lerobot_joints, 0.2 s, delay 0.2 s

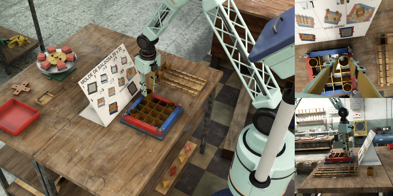R joints 5 35 114 -1 30 9, 717 -67 116, 0 -1 -100, -25 -97 0, 45. Torso joints 166. Base. Camera -54 1171 1403, 39 -62 -68, -85 -53 0
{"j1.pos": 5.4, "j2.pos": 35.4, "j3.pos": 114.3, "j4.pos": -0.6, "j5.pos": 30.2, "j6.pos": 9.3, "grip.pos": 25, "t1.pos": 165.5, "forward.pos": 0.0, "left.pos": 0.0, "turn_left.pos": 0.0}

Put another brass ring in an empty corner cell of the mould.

{"j1.pos": 5.4, "j2.pos": 36.3, "j3.pos": 114.7, "j4.pos": -0.6, "j5.pos": 28.8, "j6.pos": 9.3, "grip.pos": 19, "t1.pos": 165.5, "forward.pos": 0.0, "left.pos": 0.0, "turn_left.pos": 0.0}
